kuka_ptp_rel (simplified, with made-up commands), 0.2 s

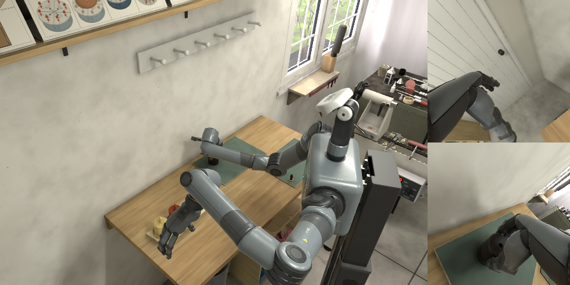R joints 27 15 4 71 -24 -100 89, 580 -449 947, 0 0 -100, -10 -99 0, 51, tips 17 13 123, 27 80 125, 6 80 125, -14 43 56. L joints 76 96 -59 113 -108 97 -92, 509 340 1229, 0 -1 -100, -56 -83 1, 96, tips 17 13 122, 29 -106 123, 6 -107 125, -18 -107 121. Torso joints 773. Camera 237 1042 2169, 18 -78 -60, -97 -24 2

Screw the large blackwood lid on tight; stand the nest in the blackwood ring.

R: PTP_REL {A1 -7.98, A2 2.74, A3 -1.72, A4 11.25, A5 5.94, A6 9.72, A7 -18.12}
R: GRIP(36.0)
L: PTP_REL {A1 -0.02, A2 -0.16, A3 -0.05, A4 -0.17, A5 -0.09, A6 -0.02, A7 -0.04}
